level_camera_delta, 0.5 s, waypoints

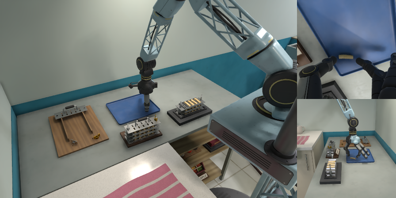R -6 726 1023, 1 100 0, -6 0 100, 57, tips 0 -41 176, 30 125 157, 0 39 178, -30 125 157. Base. Camera 1590, 1 56 83, 100 -1 0

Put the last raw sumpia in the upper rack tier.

R500516500500500500501t500500500i500501500m500500500r500500500 B500500500
